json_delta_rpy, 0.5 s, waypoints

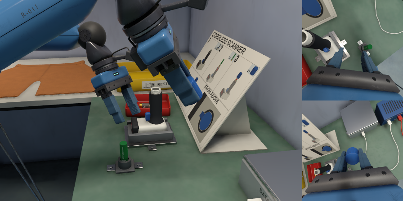R 540 -240 256, 53 -3 -85, -29 -95 -15, 36. L 459 -28 114, 31 -40 -87, -76 -65 3, 55. Base. Camera 377 -628 427, 22 88 -42, 97 -24 -1

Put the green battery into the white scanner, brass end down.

{"right": {"position": {"x": -0.1, "y": -0.6, "z": -0.1}, "grip": 0.00}, "left": {"position": {"x": -20.5, "y": -73.2, "z": 0.0}, "rotation": {"roll": -2.7, "pitch": -4.3, "yaw": -9.8}, "grip": 0.62}, "base": {"forward": -0.1, "left": -0.1, "turn_left": 0.0}}
